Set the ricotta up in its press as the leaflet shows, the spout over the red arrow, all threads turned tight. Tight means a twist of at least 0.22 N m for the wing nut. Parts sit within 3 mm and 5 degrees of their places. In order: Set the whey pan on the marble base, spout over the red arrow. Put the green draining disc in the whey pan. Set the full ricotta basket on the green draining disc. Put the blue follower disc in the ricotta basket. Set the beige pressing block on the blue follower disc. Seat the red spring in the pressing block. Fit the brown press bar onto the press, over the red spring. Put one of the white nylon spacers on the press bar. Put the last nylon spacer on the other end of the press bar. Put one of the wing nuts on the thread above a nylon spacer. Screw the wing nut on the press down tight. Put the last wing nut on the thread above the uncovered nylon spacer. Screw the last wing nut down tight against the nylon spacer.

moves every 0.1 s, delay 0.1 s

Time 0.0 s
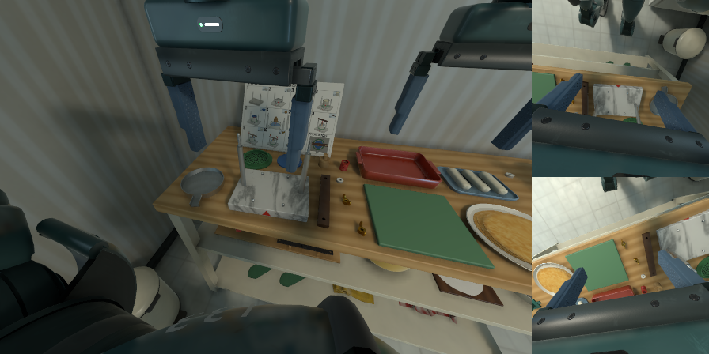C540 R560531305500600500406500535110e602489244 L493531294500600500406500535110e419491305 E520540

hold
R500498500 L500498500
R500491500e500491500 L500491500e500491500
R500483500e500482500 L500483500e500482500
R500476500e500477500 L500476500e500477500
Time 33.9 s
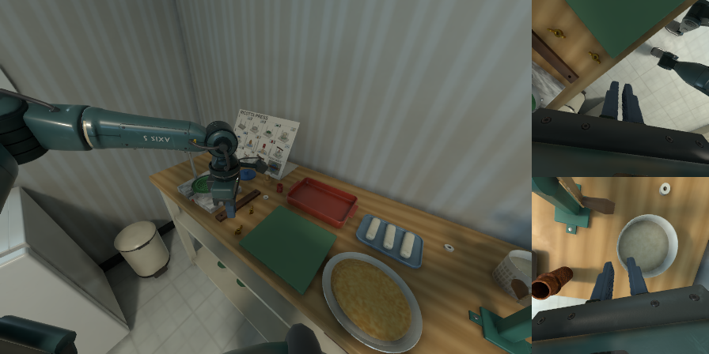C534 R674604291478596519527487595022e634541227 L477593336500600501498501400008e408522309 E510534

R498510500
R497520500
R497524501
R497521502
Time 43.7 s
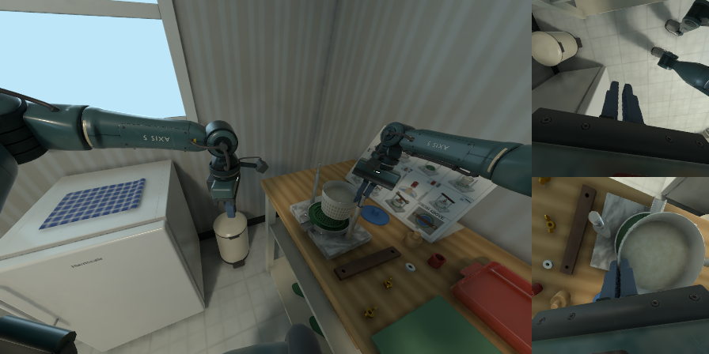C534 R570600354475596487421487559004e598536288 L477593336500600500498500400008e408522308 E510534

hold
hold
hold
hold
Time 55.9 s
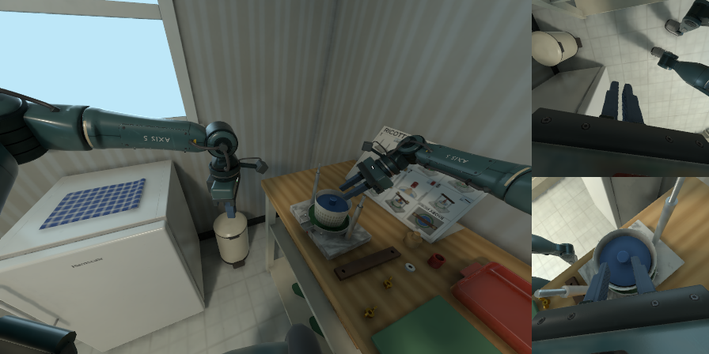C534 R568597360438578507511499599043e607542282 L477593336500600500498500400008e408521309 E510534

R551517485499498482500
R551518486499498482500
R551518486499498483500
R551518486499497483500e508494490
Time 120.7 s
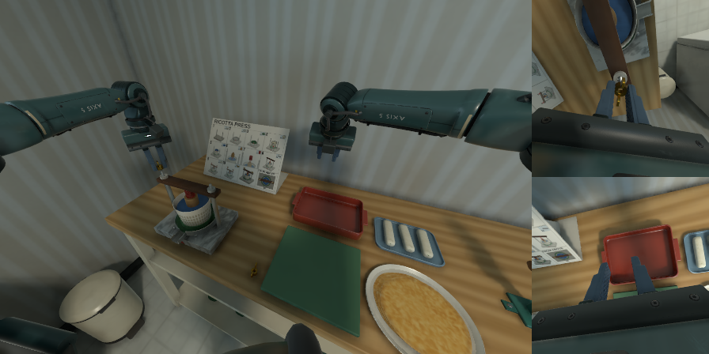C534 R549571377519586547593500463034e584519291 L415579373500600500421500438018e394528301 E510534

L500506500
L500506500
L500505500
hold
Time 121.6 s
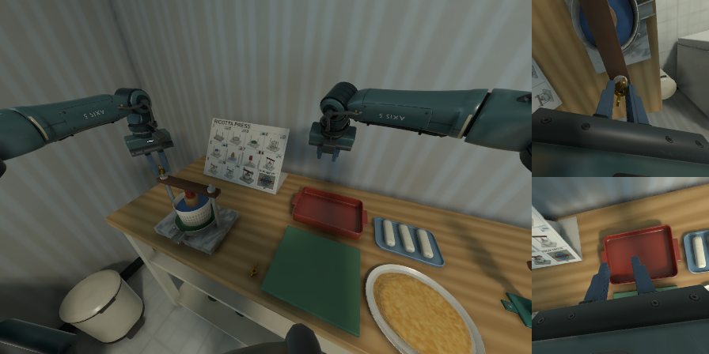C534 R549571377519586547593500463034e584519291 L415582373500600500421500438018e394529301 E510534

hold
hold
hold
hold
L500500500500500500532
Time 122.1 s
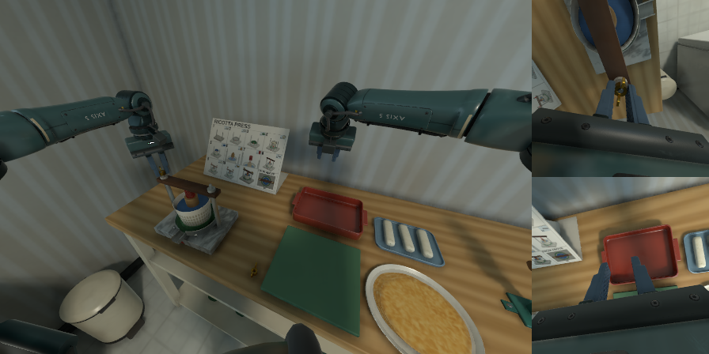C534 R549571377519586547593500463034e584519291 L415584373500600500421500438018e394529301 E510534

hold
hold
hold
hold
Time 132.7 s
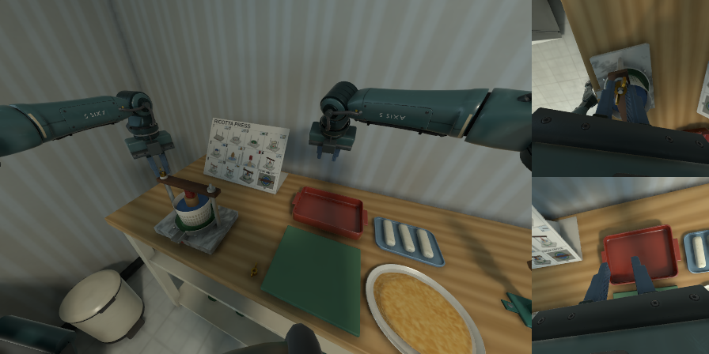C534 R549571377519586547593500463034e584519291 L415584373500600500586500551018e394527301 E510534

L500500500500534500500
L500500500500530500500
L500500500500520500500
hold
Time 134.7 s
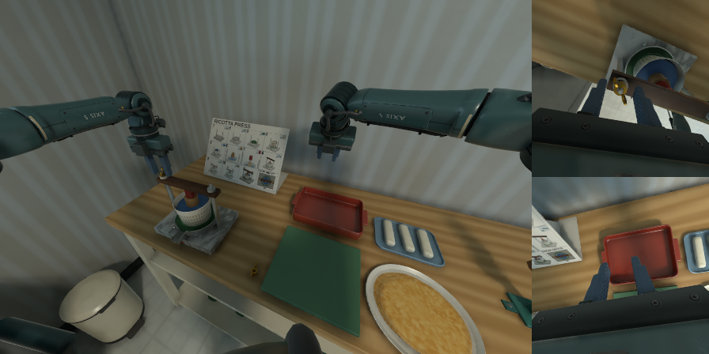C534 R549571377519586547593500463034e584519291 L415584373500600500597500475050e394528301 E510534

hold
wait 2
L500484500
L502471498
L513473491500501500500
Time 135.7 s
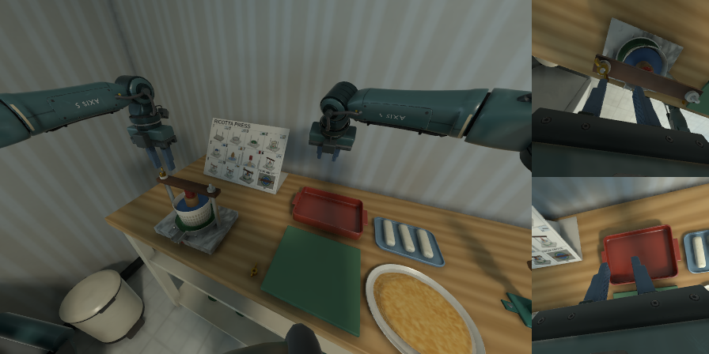C534 R549571377519586547593500463034e584519291 L426576365500600501596500471038e391525297 E510534

L543521470499504500500
L543521470500505500500
L543522470500505500500
L543521470500504500500
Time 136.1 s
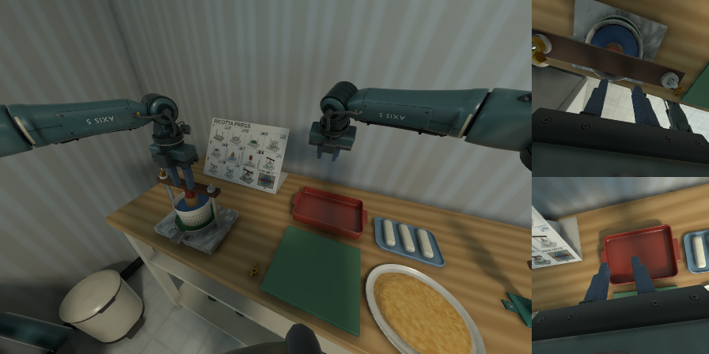C534 R549570377519586547593500463034e584519291 L444585352500600501594501465038e392525298 E510534

L543521471499504500500e512499511
L543521470499504499500e516498513
L542522470500505499500e520499515
L542521471500505500500
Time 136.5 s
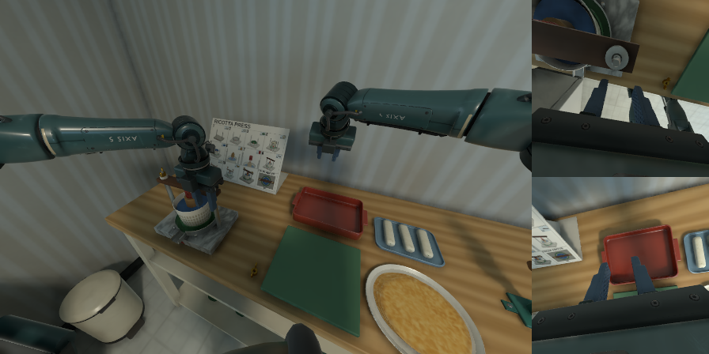C534 R549571377519586547593500463034e584519291 L462594339500600500591500460038e399525304 E510534

L542521471500504500500
L542522471500504500500
L541524472500504500500
L538530475500505500500
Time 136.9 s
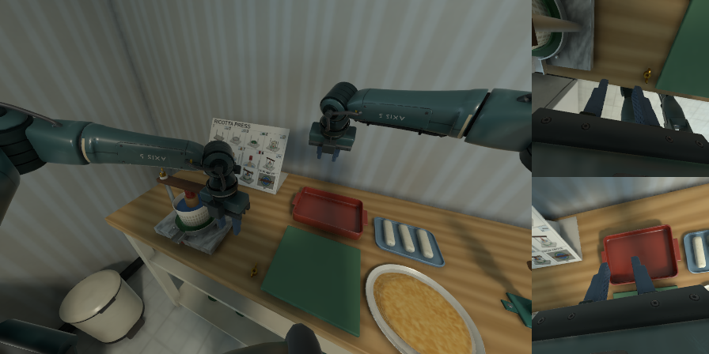C534 R549571377519586547593500463034e584519291 L480603327499600500589501454038e411527312 E510534

L532536478500504499500
L520537486500503499500e524514511
L508532494e516514507
L501519499
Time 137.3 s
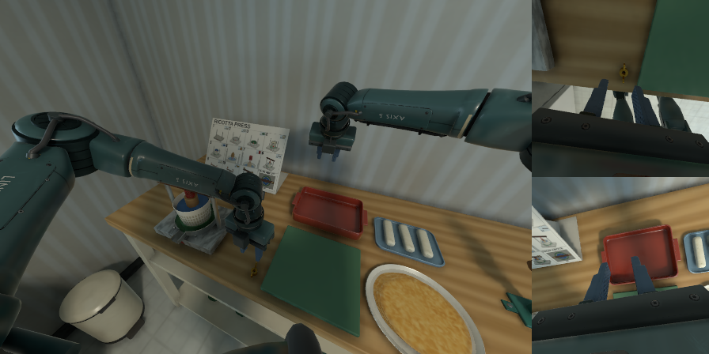C534 R549570377519586547593500463034e584519291 L491617319500600500586500449038e422532317 E510534

L500507500500500500500
hold
hold
hold
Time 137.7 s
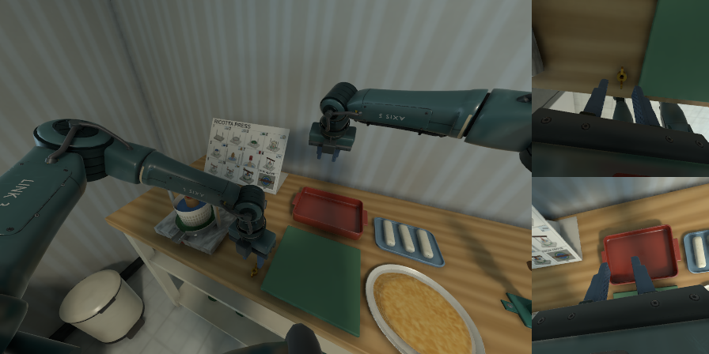C534 R549571377519586547593500463034e584519291 L491621319500600500586500449038e423534317 E510534

hold
hold
L500505500500496500500
L500510499500492500500
L500514498500489500500
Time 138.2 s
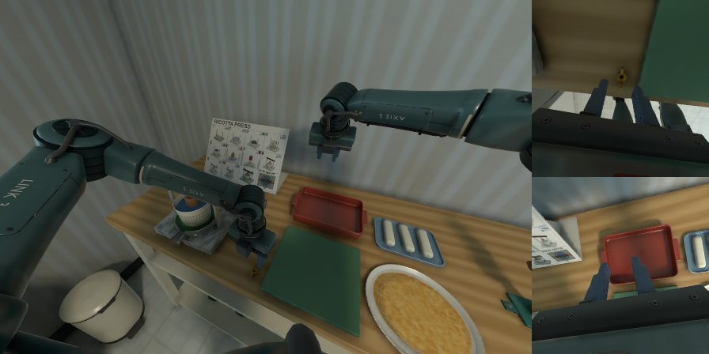C534 R549571377519586547593500463034e584519291 L491622319500600500588500452038e423535318 E510534

L500515498500488500500
L500515499500491500500
L500514499500495500500
L500514499
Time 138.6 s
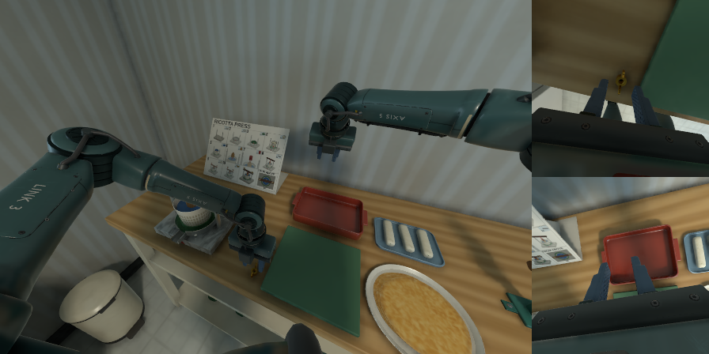C534 R549571377519586547593500463034e584519291 L491628318500600500594500465038e424539318 E510534

L501515500
L500515500
L500514500
L500509500
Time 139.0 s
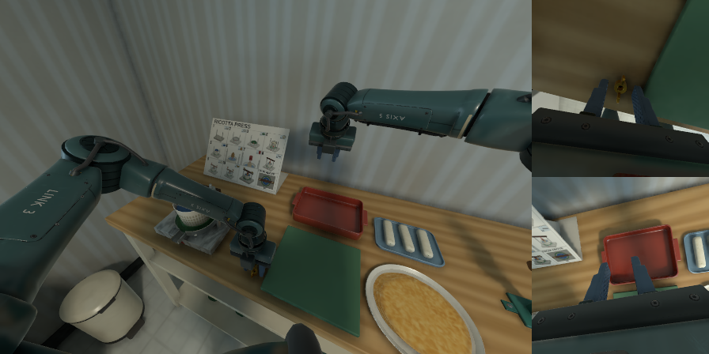C534 R549571377519586547593500463034e584519291 L492634318500600500594500466038e425543319 E510534

hold
hold
hold
L500501501501500500462
hold
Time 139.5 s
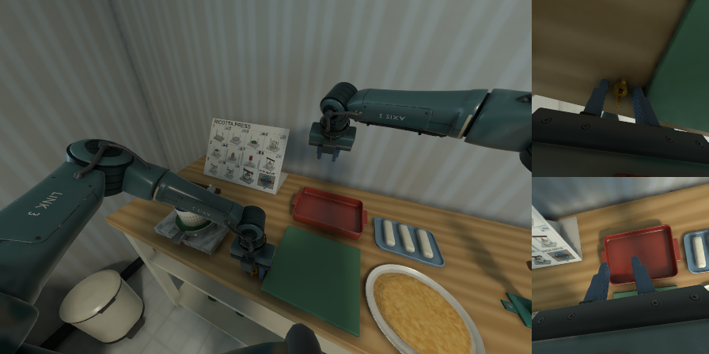C534 R549571377519586547593500463034e584519291 L492636318500600500594500466038e426543319 E510534

hold
hold
hold
L498501500
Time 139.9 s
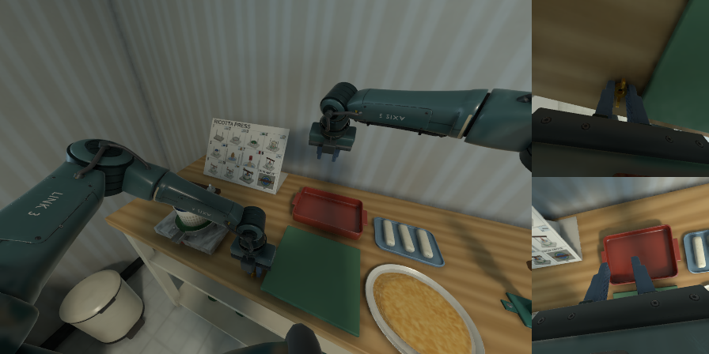C534 R549571377519586547593500463034e584519291 L492636318501600500594499466018e426543319 E510534

hold
hold
L499492500
L498480501500499501500
L495466506500495500500e490478496
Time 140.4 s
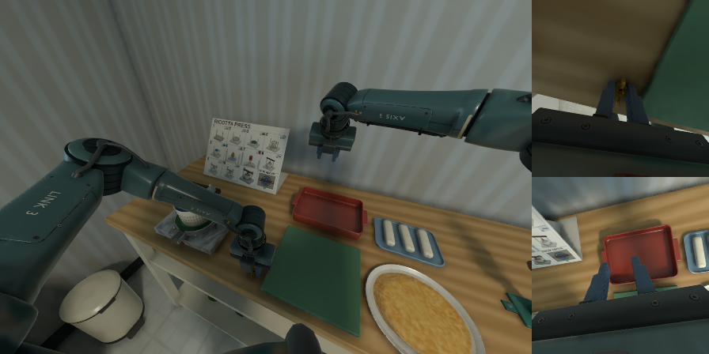C534 R549571377519586547593500463034e584519291 L492632318500600501594500466018e425541318 E510534

L489458511499489500500e480473492
L482454517499484499500
L478454521500482500500
L476453525500481500500
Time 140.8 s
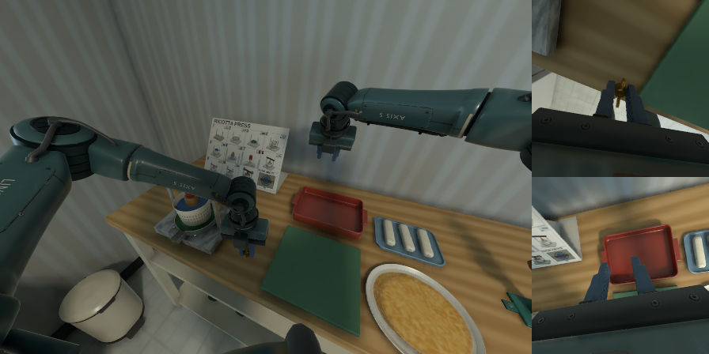C534 R549570377519586547593500463034e584519291 L485613325501600500599500486018e415530314 E510534

L475454525500480500500
L475455525500480500500
L475455526500481500500
L475455526500481500500e487482487
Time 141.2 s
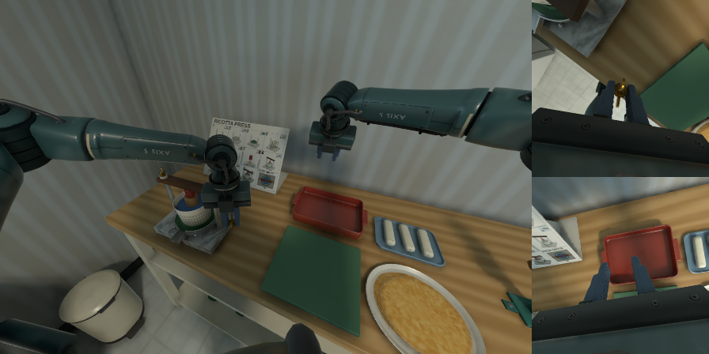C534 R549570377519586547593500463034e584519291 L474594336500600500599500514018e405524308 E510534

L475456525500481500500
L479462521500483500500
L484471516500487500500
L491484510500493501500
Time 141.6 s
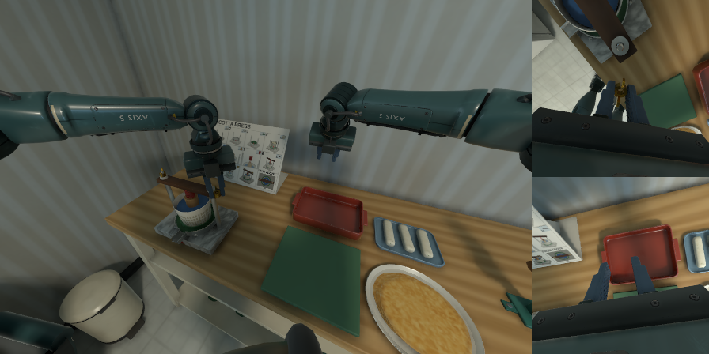C534 R549571377519586547593500463034e584519291 L466579345501600500593499538018e402519304 E510534

hold
L500500500500500500500
hold
hold
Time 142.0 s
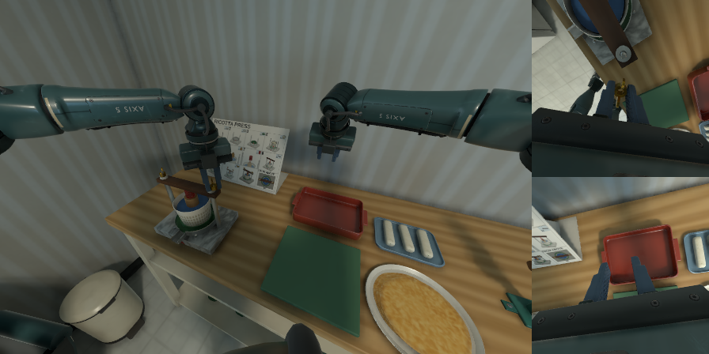C534 R549571377519586547593500463034e584519291 L465577346500600500592500540018e402518303 E510534

hold
hold
L495500509
L489501518
L487502522
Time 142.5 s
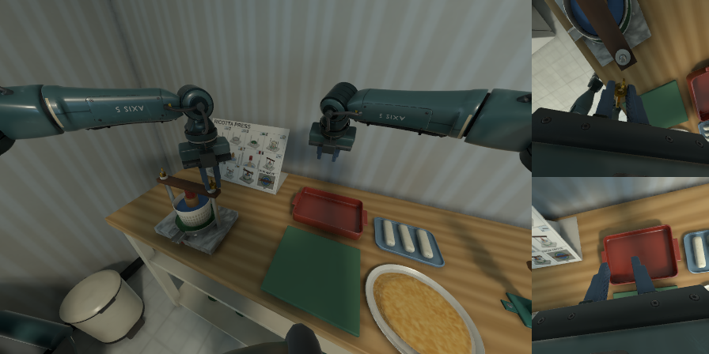C534 R549571377519586547593500463034e584519291 L463578349500600500592500540018e402519304 E510534

L488502520500500501500
L492504514
L496506507
L499507502
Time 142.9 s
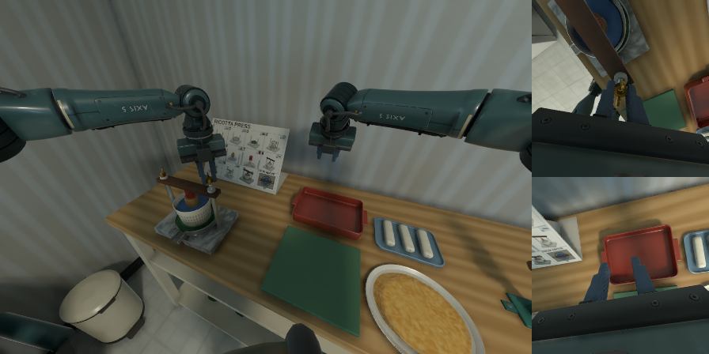C534 R549571377519586547593500463034e584519291 L459579355499600500592501540018e403520305 E510534

L500506500
L500506500
L500506500
L500504500
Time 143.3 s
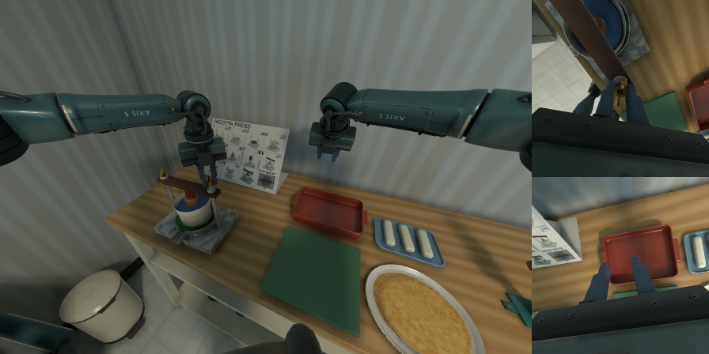C534 R549571377519586547593500463034e584519291 L459582355499600500592501540018e403522305 E510534

hold
hold
L500504500
L500507500
hold
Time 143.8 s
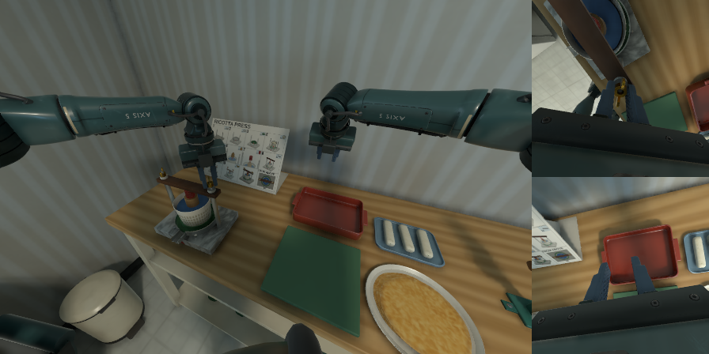C534 R549571377519586547593500463034e584519291 L459583355499600500592500540018e403522306 E510534

hold
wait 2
L500500500500500500532
hold
hold
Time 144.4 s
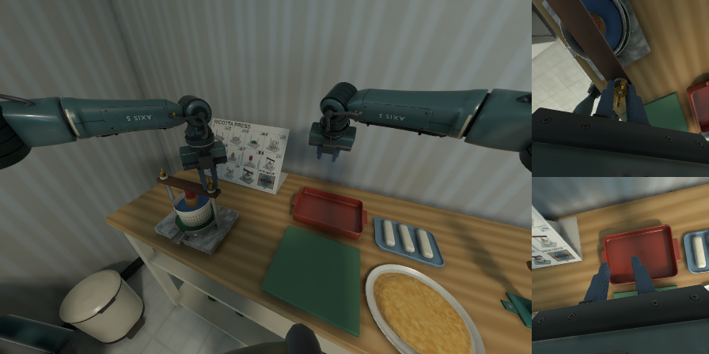C534 R549571377519586547593500463034e584519291 L459584355499600500592501540026e403522306 E510534

L500500500
hold
hold
L499499500
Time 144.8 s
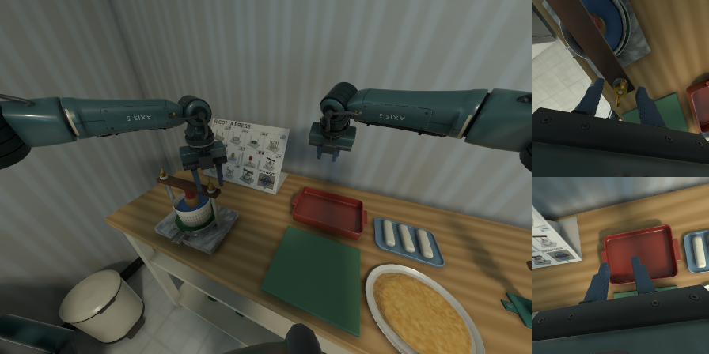C534 R549571377519586547593500463034e584519291 L459584355499600500592500540050e403522306 E510534

L494494497
L490489493
L494491489500502499500
L500497486500504499500
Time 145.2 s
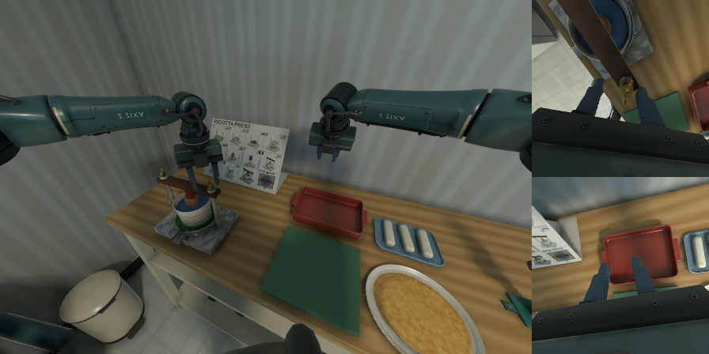C534 R549571377519586547593500463034e585519291 L457581353500600500592500539050e400522303 E510534

L497501486500506500500
L490501488500506500500
L484500492500505500500e488501490
L481500497499505500500e490500491
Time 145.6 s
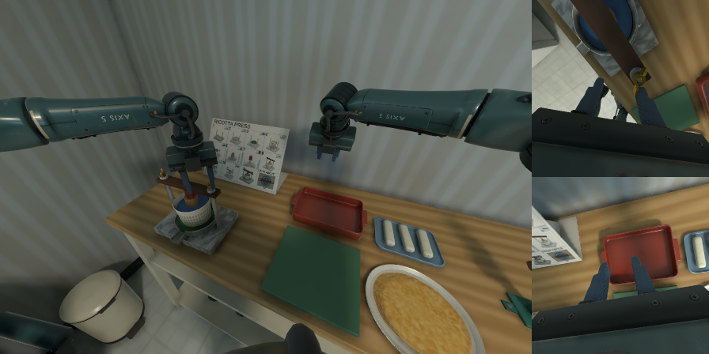C534 R549571377519586547593500463034e584519291 L453581348501600501595499531051e395522299 E510534

L482500506499505501500
L486500515500505501500
L492501519500505500500
L496501520500505500500
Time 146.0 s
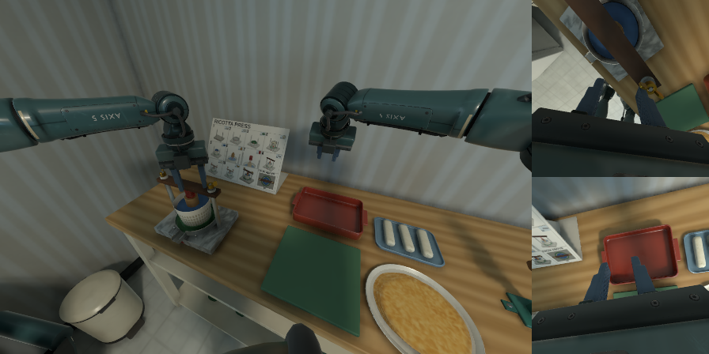C534 R549571377519586547593500463034e584519291 L448581353500600500597500524050e394523299 E510534

L502500519500505500500
L509500517501505500500
L516500511501505500500
L518500505501505500500
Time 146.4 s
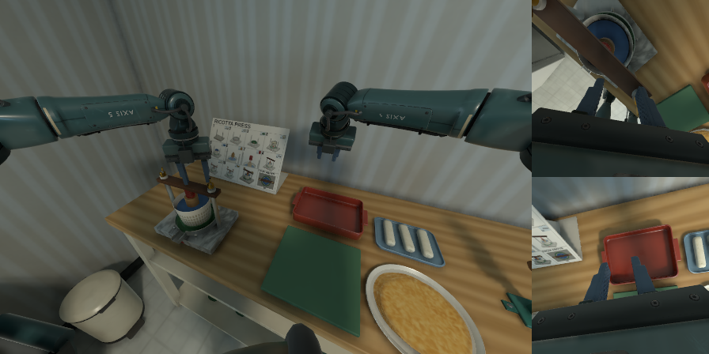C534 R549571377519586547593500463034e584519291 L451581359500600500599500516049e399523304 E510534

L517500497501505500500
L513500488500506500500
L508500484500506500500
L503500483500505500500
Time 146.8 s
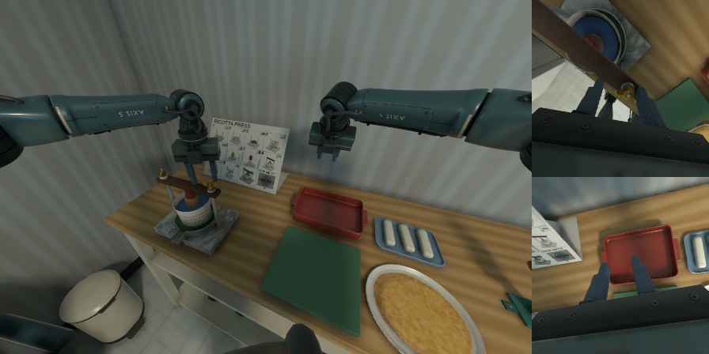C534 R549571377519586547593500463034e584519291 L456581356500600500600500508050e400522304 E510534

L497500483500505500500
L491500485499506500500
L484500491499506500500
L481500498500505500500
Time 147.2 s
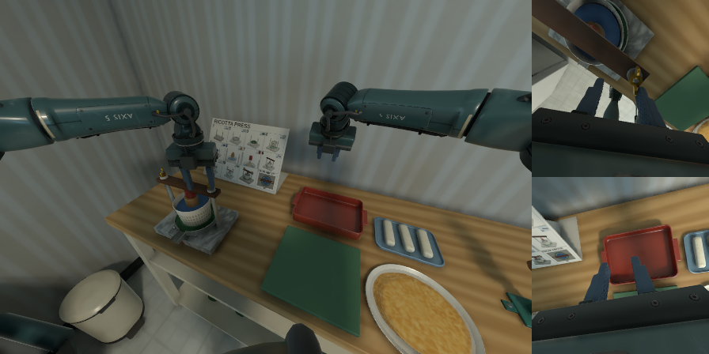C534 R549571377519586547593500463034e584519291 L453581350500600500600500500051e395523301 E510534

L483501508500505500500
L487500515500505500500
L493500519500505500500
L499500519500505500500e511497508
